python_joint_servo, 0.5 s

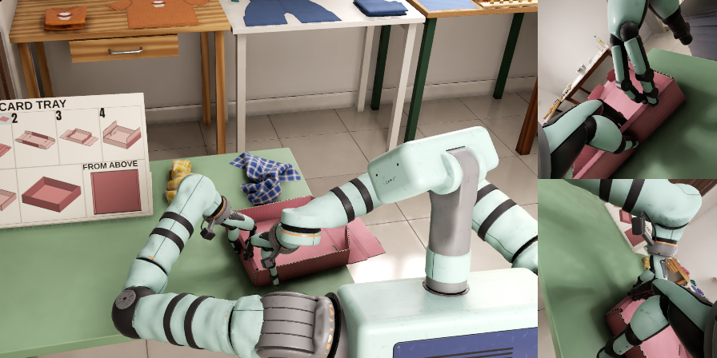R joints 125 7 -87 89 -138 82 -113, 422 231 62, 1 1 -100, 88 47 1, 81, tips 13 -10 103, 18 89 104, 3 90 104. L joints 49 65 -18 100 127 -96 -15, 526 259 28, 1 0 -100, -21 98 0, 3, tips 11 -32 105, 17 -47 106, 1 -48 105. Torso joints 125. Base. Camera -542 397 972, 81 -15 -57, -16 -99 3
right.servo_j([2.190, 0.116, -1.522, 1.547, -2.416, 1.433, -1.975])
right.gripper.move(0.081)
right.move_thumb(0.013, -0.010, 0.103)
right.move_index(0.018, 0.089, 0.104)
right.move_middle(0.003, 0.090, 0.104)
left.servo_j([0.859, 1.132, -0.311, 1.746, 2.212, -1.669, -0.270])
left.gripper.move(0.003)
left.move_thumb(0.011, -0.032, 0.105)
left.move_index(0.017, -0.047, 0.106)
left.move_middle(0.001, -0.048, 0.105)
torso.move(0.125)
base.move(0.000, 0.000, 0.000)

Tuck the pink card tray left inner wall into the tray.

right.servo_j([2.172, 0.109, -1.522, 1.521, -2.389, 1.423, -2.003])
right.move_thumb(0.013, -0.010, 0.104)
right.move_middle(0.004, 0.089, 0.107)
left.servo_j([0.855, 1.120, -0.316, 1.733, 2.204, -1.667, -0.282])
left.gripper.move(0.000)
left.move_thumb(0.018, -0.070, 0.082)
left.move_index(0.016, -0.022, 0.092)
left.move_middle(0.004, -0.036, 0.099)
torso.move(0.124)
